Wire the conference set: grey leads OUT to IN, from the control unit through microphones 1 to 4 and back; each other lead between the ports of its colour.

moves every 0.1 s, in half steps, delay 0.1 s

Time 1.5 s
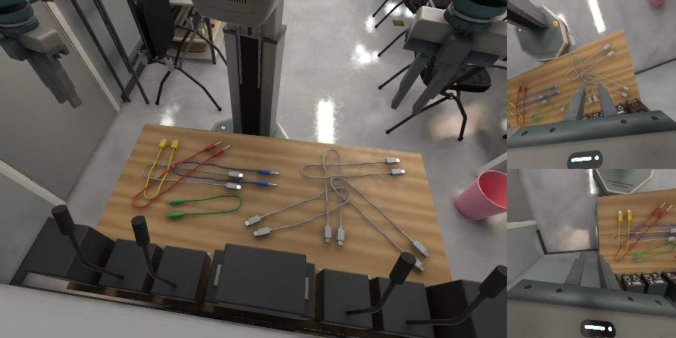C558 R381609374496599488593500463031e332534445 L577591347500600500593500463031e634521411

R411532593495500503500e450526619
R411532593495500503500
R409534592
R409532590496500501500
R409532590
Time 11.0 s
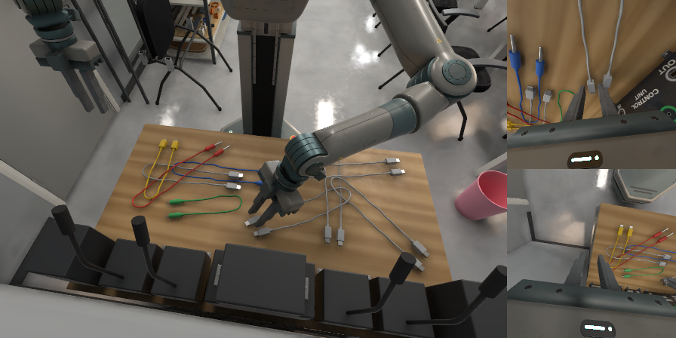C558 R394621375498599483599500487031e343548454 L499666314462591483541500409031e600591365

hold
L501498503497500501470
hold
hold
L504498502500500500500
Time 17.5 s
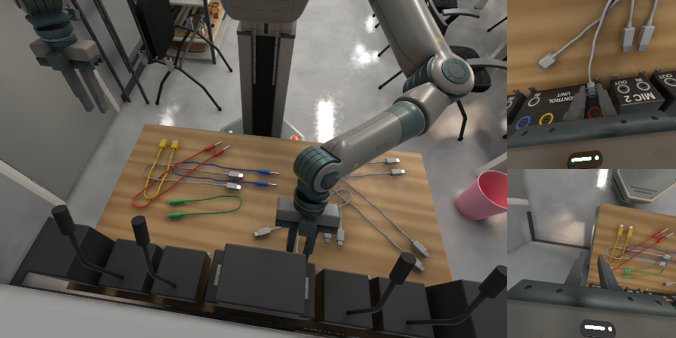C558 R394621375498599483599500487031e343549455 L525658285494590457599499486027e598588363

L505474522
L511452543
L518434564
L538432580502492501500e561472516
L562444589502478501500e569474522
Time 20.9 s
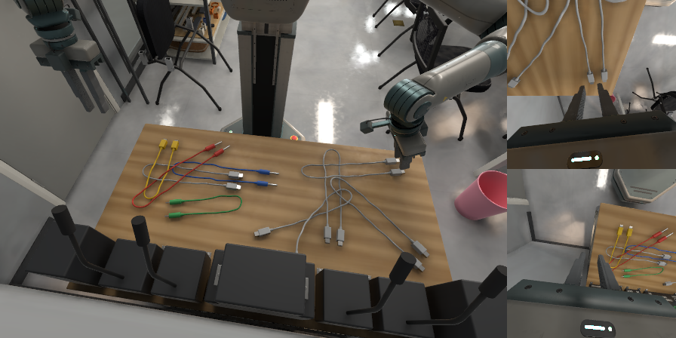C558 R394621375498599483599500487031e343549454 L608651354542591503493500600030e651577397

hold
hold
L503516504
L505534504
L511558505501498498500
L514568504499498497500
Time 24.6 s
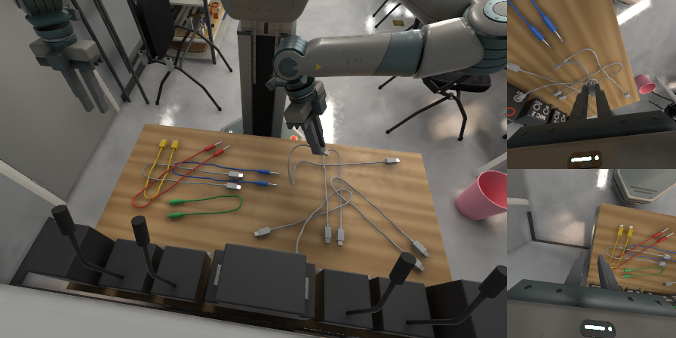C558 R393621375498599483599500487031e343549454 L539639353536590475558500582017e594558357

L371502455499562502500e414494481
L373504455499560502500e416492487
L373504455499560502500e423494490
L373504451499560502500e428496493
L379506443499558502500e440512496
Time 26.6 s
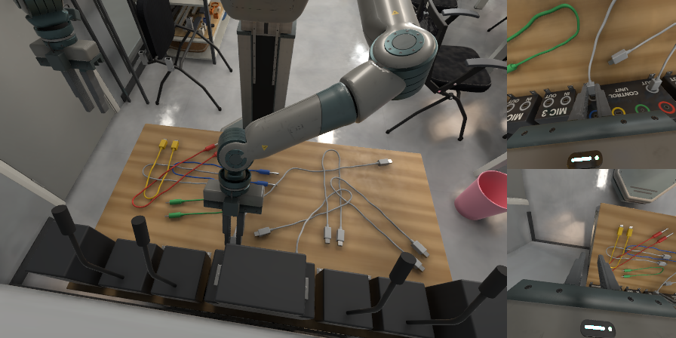C558 R394621375498599483599500487031e343548454 L486657296494589456599500486017e566569354

hold
L504498502
hold
hold
L504496502
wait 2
L502500501
L503502499
L502502496
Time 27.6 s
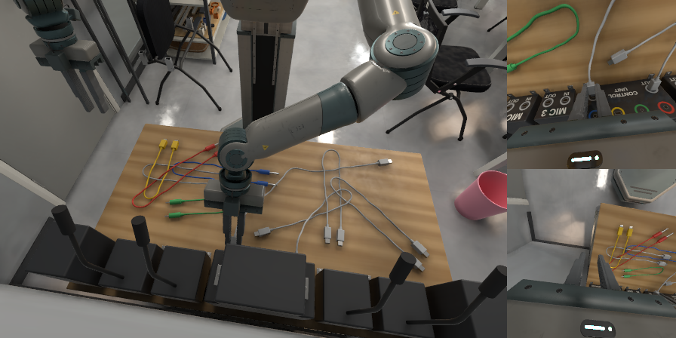C558 R394621375498599483599500487031e343548454 L486658295494590456599500486017e566569354

L502500492
L501498489
L500498487
L500498487
L501498489
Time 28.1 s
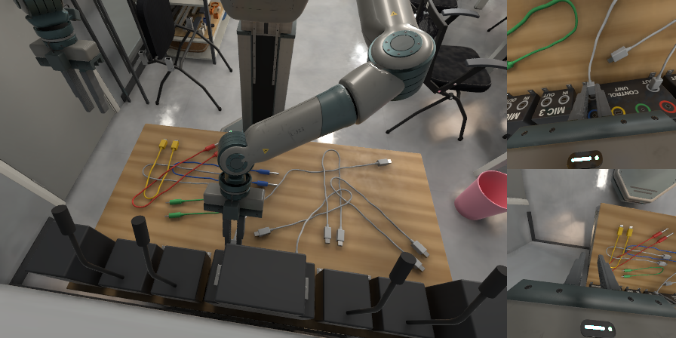C558 R394621375498599483599500487031e343548454 L486658293494590456599500486017e565570354

L502496487500500500500
L501496485
L500498482
L500498480
L500498478
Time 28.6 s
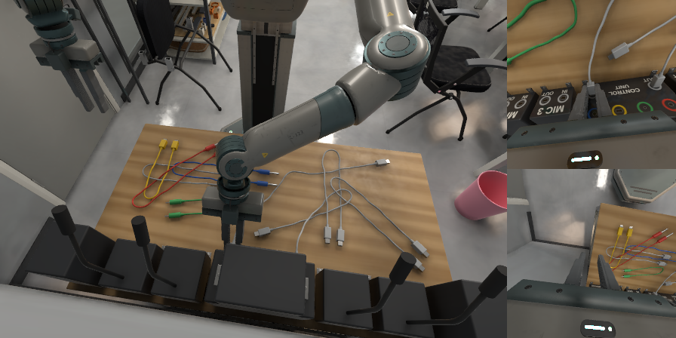C558 R394621376498598483599500487031e343548454 L486658292494590457599500486017e563570354

L501498474
L500498471
L499498473
L499498469
L503498499497500501500
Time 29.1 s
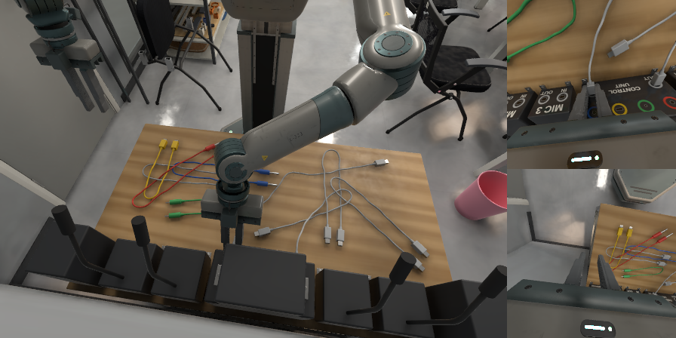C558 R394620376498598483599500487031e343548454 L485658290495591458599500486017e561571355

hold
hold
hold
hold
hold
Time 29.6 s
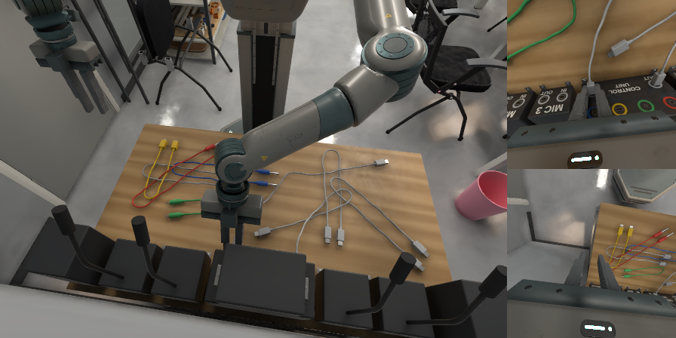C558 R394621375498599483599500487031e343548454 L485658290495591458599499486017e562571354

L502498501496500503500
L505498504
L504498506
hold
hold
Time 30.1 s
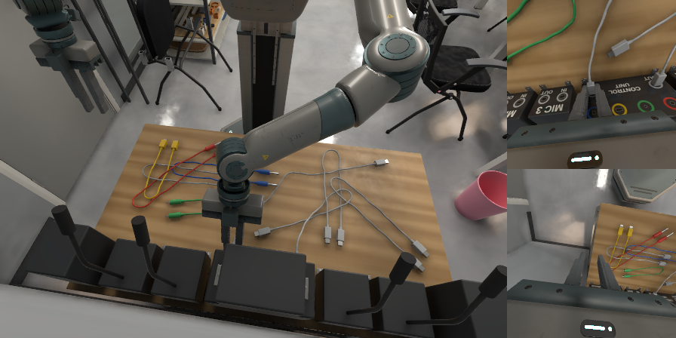C558 R393621375498599483599500487031e343548454 L485658290493590456599500486017e564571354

L504496506500500500510
hold
L504494506
L506482516
L509464533
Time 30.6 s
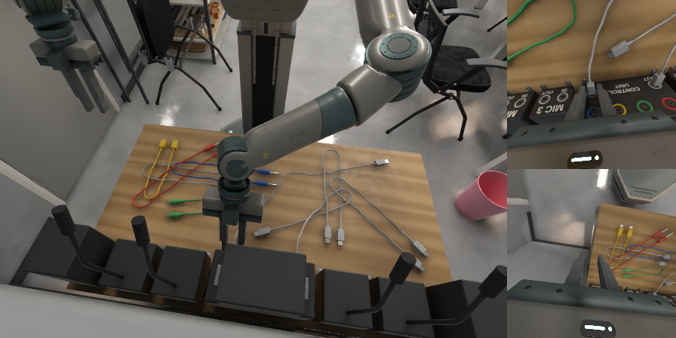C558 R394621376498599483599500487031e343548454 L486658291493590456599500486027e564570354

L518438555e534456494
L534426569
L569434566
L600454554
L626478538503500499500e617478515
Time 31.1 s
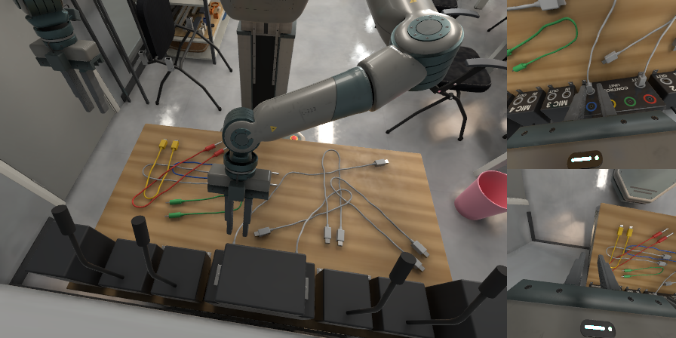C558 R393621376498599483599500487031e343548454 L493646303493590456599500486027e579561354

L636492527e624482523
L640500522e623484530
L638502521503500499500
L639498519
L638498521
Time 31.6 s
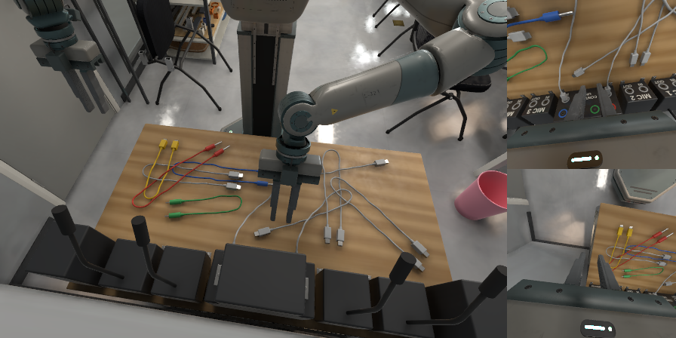C558 R394621375498599483599500487031e343549455 L524644308494590457599500486027e606558361

L639504519503500499500e611494555
L632512516e600496554
L602526504
L566544496501500498500
L531532490
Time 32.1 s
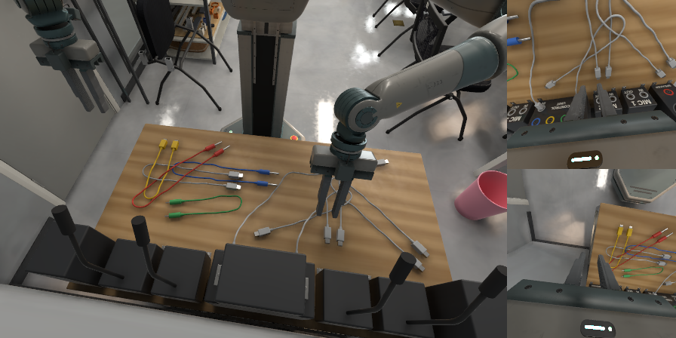C558 R394621376498599483599500487031e343549455 L548647311494591458599500485027e626559371

hold
hold
L501498503
hold
hold
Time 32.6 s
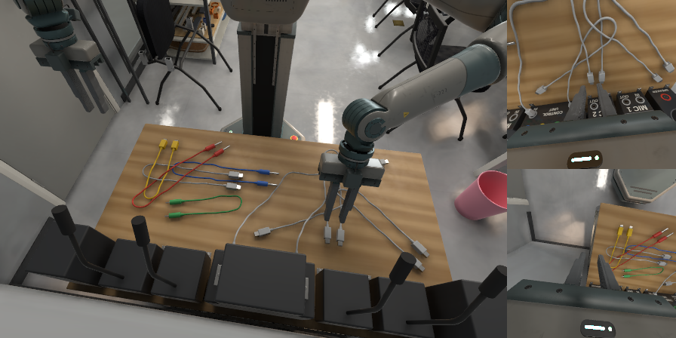C558 R394621375498599483599500487031e343549454 L550651309494591458599499485027e627560372

hold
hold
L499498502
L499498502
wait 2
L499516497
L499536493
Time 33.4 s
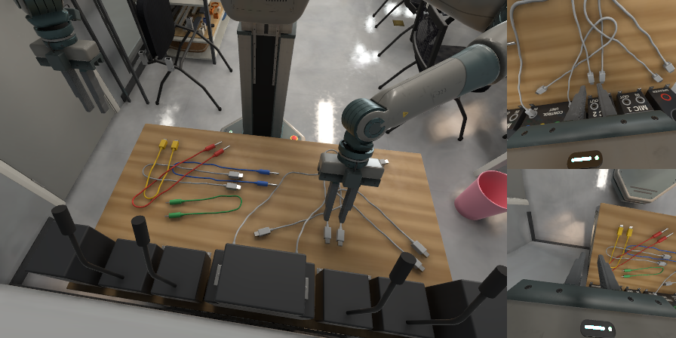C558 R394621375498599483599500487031e343549454 L550651309494591458599499486027e626560371

L498560486499500502500
L498572481
L498568481
L500554487e478528490
L499532493e484516492
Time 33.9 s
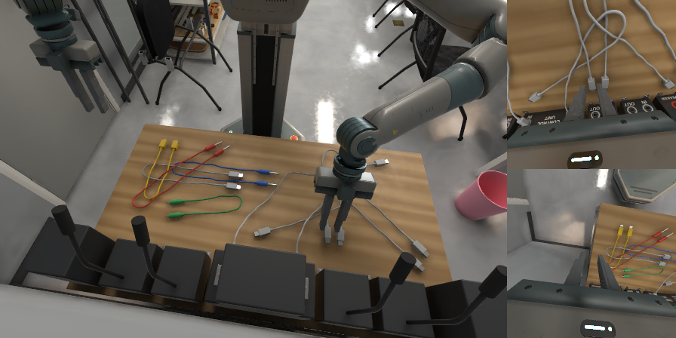C558 R394621375498599483599500487031e343549454 L549665305494591458599500486027e622569370

L501512498
hold
L501498503500500500473
hold
hold
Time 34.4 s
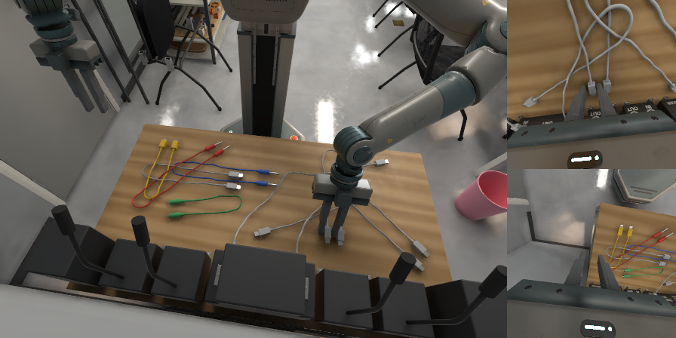C558 R394621375498599483599500487031e343549454 L549666305494590458599500486017e622569369

hold
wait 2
L504482515
L505464531
L504436553
L494420564
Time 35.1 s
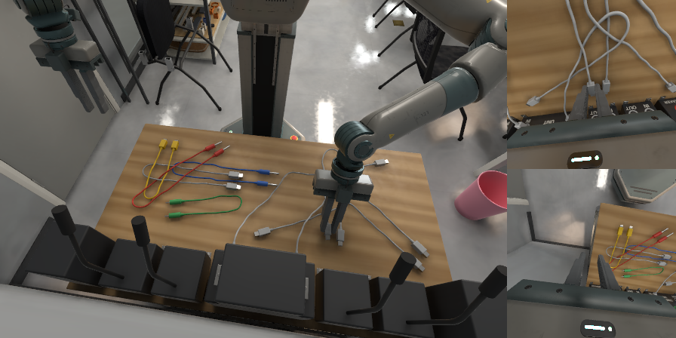C558 R394621375498599483599500487031e343549454 L550662309494590458599500485017e625567371

L460418552e494462493
L424428530e453466469
L393446507e414474448
L378460491500500500500e397482442
Re502506496 L373476484e388494447
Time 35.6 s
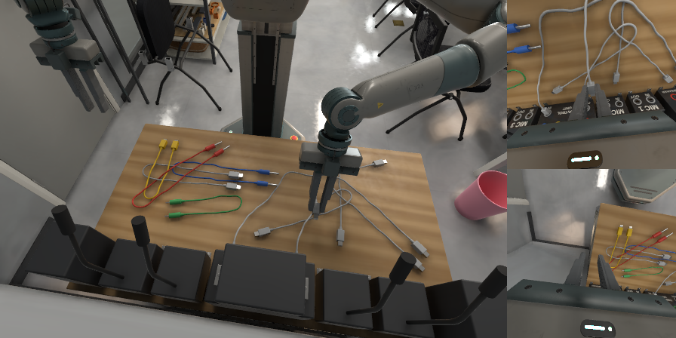C558 R394621375498599483599500487031e343548454 L534648315494591458599500486017e616560365

L371484483e380504450
L371488483497500501500e379502456
L372496486
L371498483
L371496483497500501500
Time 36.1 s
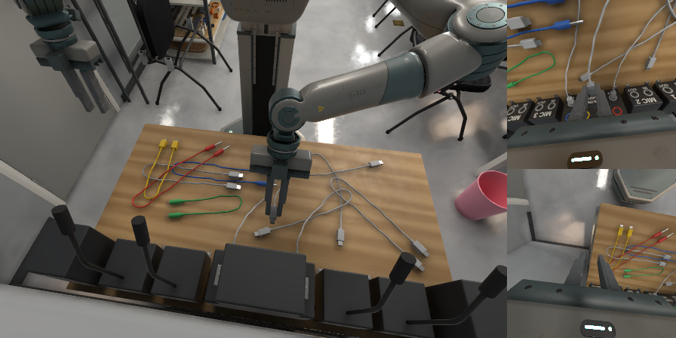C558 R394621375498599483599500487031e343549454 L503646310494590457599500486017e590561356

L371498483e369514482
L371498483e370512489
L372498481e371512497
L377504479e370520503
L396528471496500503500e383536509
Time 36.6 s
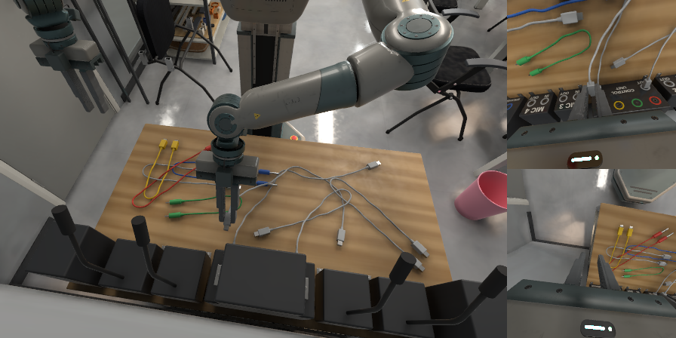C558 R393621375498599483599500487031e343549454 L475647306494590457599500486017e562563354

L421550461e403548514
L455562459e431554514
L481556465e453546511
L497536479
hold
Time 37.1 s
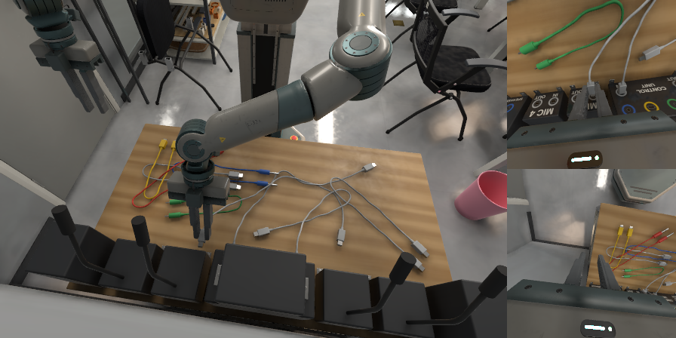C558 R394621375498599483599500487031e343549454 L466657299494590456599500486017e548572356

hold
hold
hold
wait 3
L504496502
hold
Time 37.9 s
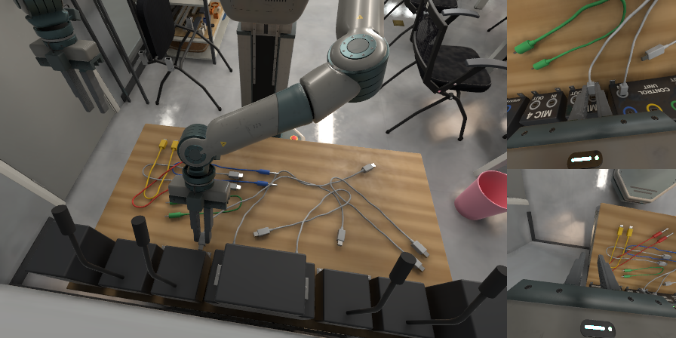C558 R394621375498599483599500487031e343549454 L467658298493589456599500486017e548572356

hold
L504498502
L503498499501500498500
L503498495
L502498492
L501498489
L501498489
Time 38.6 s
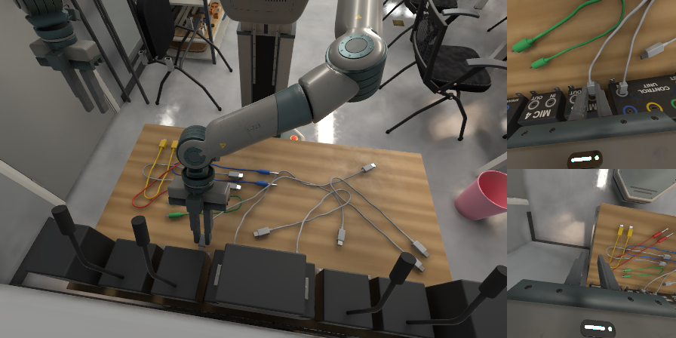C558 R394621375498599483599500487031e343549454 L466658297494590456599500486017e547572356

L500498487
L500498487
L502498486
L502496486
L501498485
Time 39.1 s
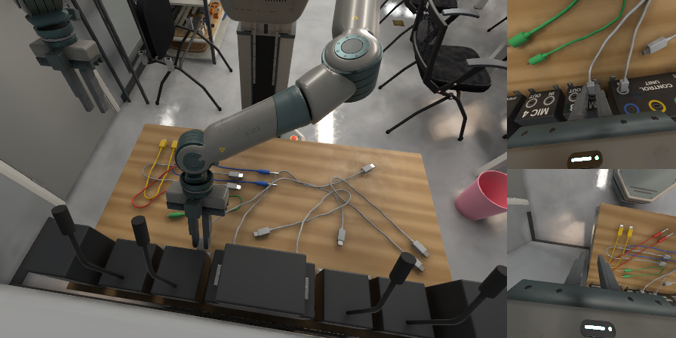C558 R394621376498599483599500487031e343549454 L466658295494590457599500485017e545573357

L501498483
L500498480
L500498476
L500498476496498500500
L501498474
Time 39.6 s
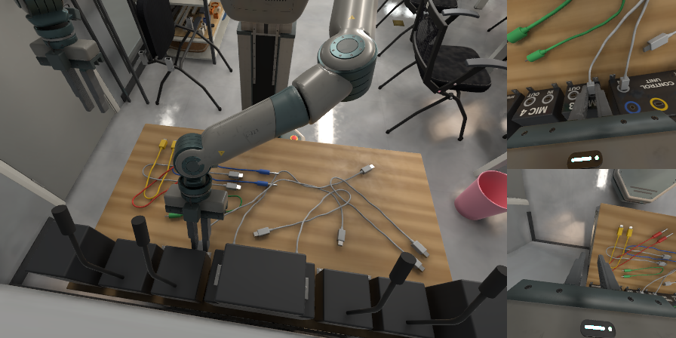C558 R394620376498598483599500487031e343549454 L466658293494590458599499486017e543574357

L501498470
L503500499500500500500
L503500499497500501500
hold
hold
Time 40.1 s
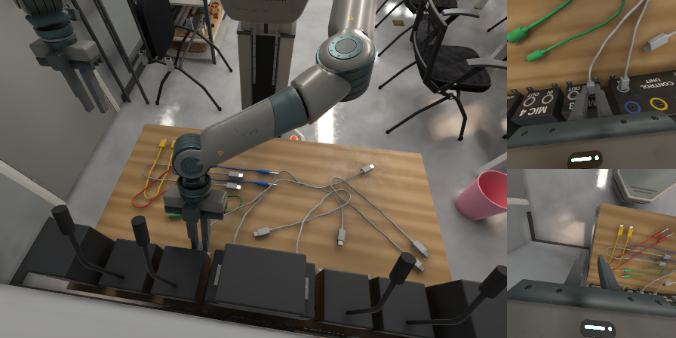C558 R394621375498599483599500487031e343549454 L466658293495590458599499486017e543574357

hold
hold
L504498500496500503500
L505498504
hold
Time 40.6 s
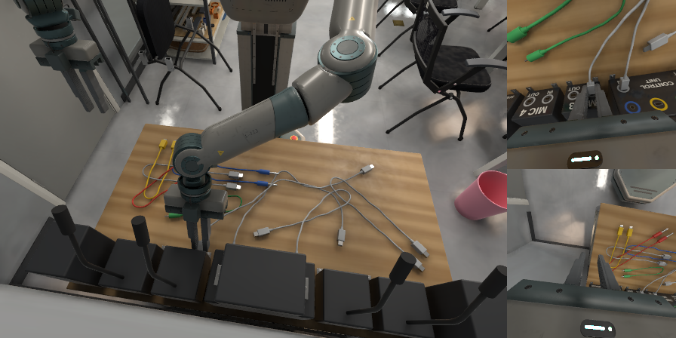C558 R393621375498599483599500487031e343549454 L466658293494590456599500486017e545574357

hold
hold
L505496504500500500510
hold
L503496504
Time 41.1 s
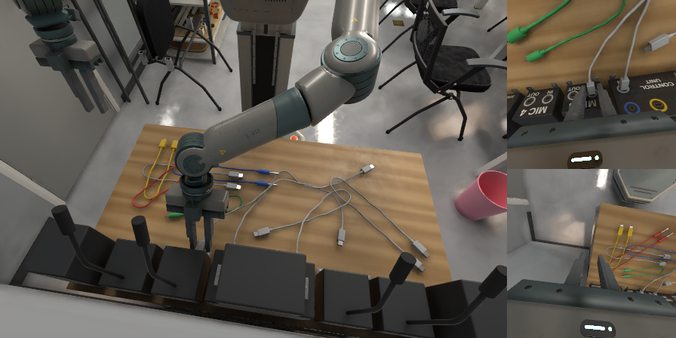C558 R394621375498599483599500487031e343549454 L466658293494590456599500486027e546574357

hold
L500496504500498500503
L503482517
L507464532
L517440552e535458488
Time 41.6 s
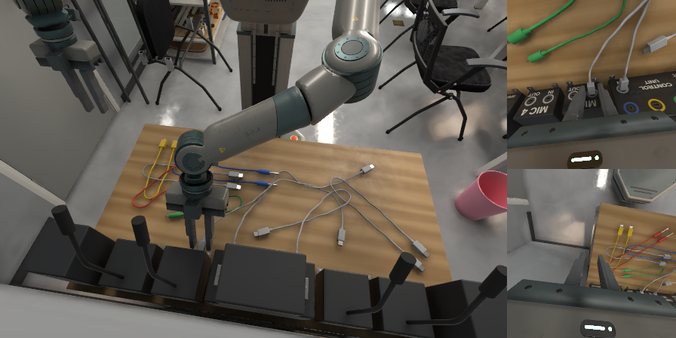C558 R393621375498599483599500487031e343549454 L466656295494590456599500486030e547572356

L532426564e549446486
L562434560501502498500e578448486
L593452546e603462489
L619476530503504499500e616476493
L629490517503504499500e626482500
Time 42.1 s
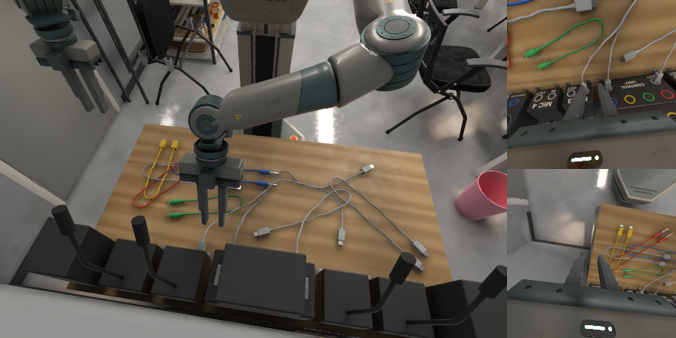C558 R394621375498599483599500487031e343549454 L482644306494589456599500485030e565563353

L634496510503506499500
L635500509503506499500
L633498508503506499500
L633498508503506499500e620492526
L633500508503506499500e622490533
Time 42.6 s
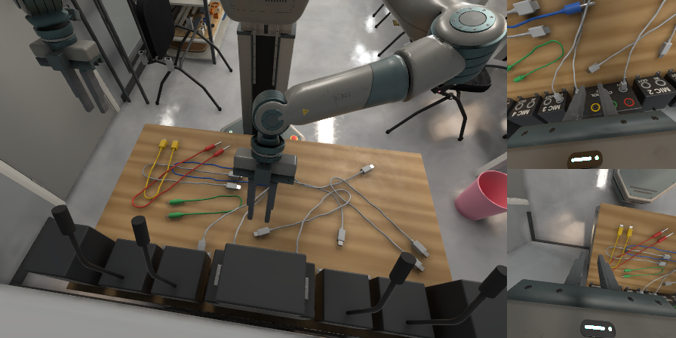C558 R394621375498599483599500487031e343549455 L511644308492590457598499480030e593560357

L633500508503508499500e621486539
L633500508e616492546
Re500500496 L631498509500506500500e612494549
L631498509501506498500e608490553
L631502509501506498500e602494559
